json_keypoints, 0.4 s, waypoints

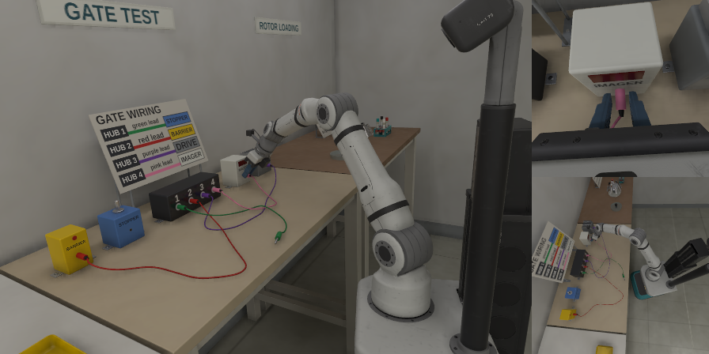R 610 -476 49, 61 -19 -77, -30 -95 0, 25. Base. Camera 144 885 463, 26 -92 -29, -96 -25 -8
{"arm": {"points": [537.2, -453.6, 141.4, 616.6, -454.4, 48.7, 603.2, -497.5, 48.6]}, "base": [0.0, 0.0, 0.000]}

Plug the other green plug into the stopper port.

{"arm": {"points": [526.5, -450.7, 152.2, 606.8, -448.8, 59.6, 591.8, -497.1, 59.4]}, "base": [-0.1, 0.0, 0.000]}
